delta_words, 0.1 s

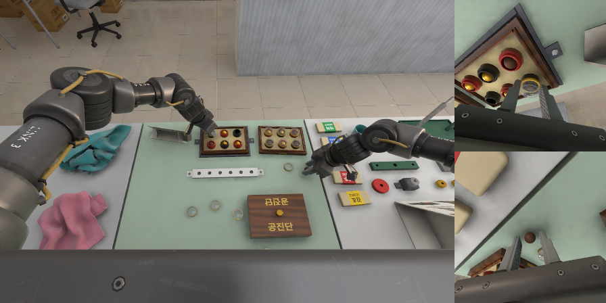R 306 702 364, -29 94 18, -50 1 -87, 33. L -70 679 523, 23 94 25, -73 0 69, 34. Base. Head 0 58. Camera 721, 0 85 53, 100 0 0

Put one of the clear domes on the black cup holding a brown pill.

R right 0 close 16 L right 0 open 15
